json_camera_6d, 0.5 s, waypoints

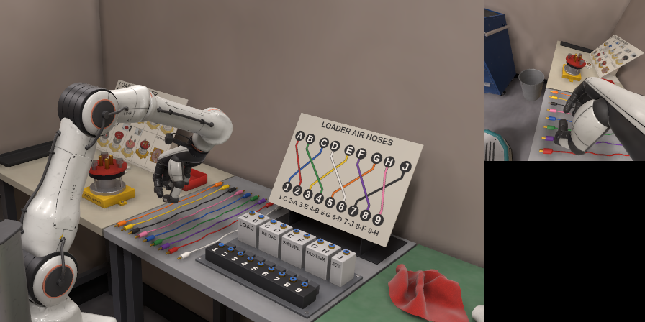R -225 114 1755, -25 95 16, -51 -27 81, 7, tips 24 46 154, 25 86 156, 9 62 104, -14 57 93, -30 55 84. Base. Camera 890, 2 -93 -36
{"arm": {"position": [-0.225, 0.114, 1.755], "rotation": [-0.820, -0.122, -0.560, -0.514, -0.275, 0.813], "gripper": 0.007, "thumb": [0.024, 0.046, 0.154], "index": [0.025, 0.086, 0.156], "middle": [0.009, 0.062, 0.104], "ring": [-0.014, 0.057, 0.093], "little": [-0.030, 0.055, 0.084]}, "base": [0.000, 0.000, 0.000]}

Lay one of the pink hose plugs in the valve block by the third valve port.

{"arm": {"position": [-0.277, 0.166, 1.836], "rotation": [-0.640, -0.138, -0.756, -0.711, -0.269, 0.650], "gripper": 0.008, "thumb": [0.025, 0.046, 0.155], "index": [0.025, 0.088, 0.157], "middle": [0.009, 0.062, 0.106], "ring": [-0.015, 0.057, 0.094], "little": [-0.030, 0.056, 0.084]}, "base": [0.000, 0.000, 0.000]}
